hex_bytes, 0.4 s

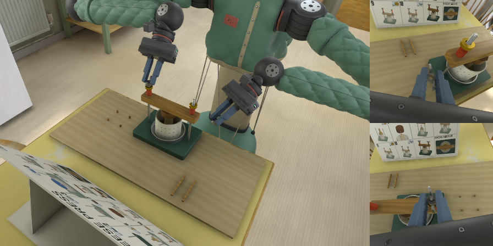R -68 489 692, -25 69 -68, -94 0 34, 16. L 147 550 599, -68 62 -39, -50 0 86, 16. Base. Camera 704, 6 69 72, 100 -9 0

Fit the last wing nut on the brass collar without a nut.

7FF805801800800800E91BF89A877986C8117AEEBA800800800
